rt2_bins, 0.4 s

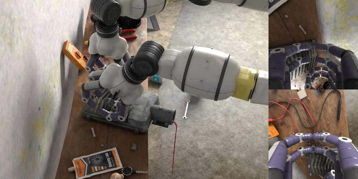R 1069 -307 18, 1 0 -100, -79 61 -1, 0, tips 29 -12 209, 29 10 208, -29 16 211, -29 -16 211. L 1159 -136 63, 46 -37 -81, 63 -50 59, 18, tips 29 22 211, 29 -22 211, -29 -22 211, -29 22 211. Camera 1301 827 1035, -21 -70 -68, -95 30 -2

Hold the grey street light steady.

0 130 131 127 128 128 128 255 128 124 130 128 134 131 128 134 131 128 122 131 128 128 128 128 128 128 233 128 128 128 128 128 128 128 128 128 128 128 128
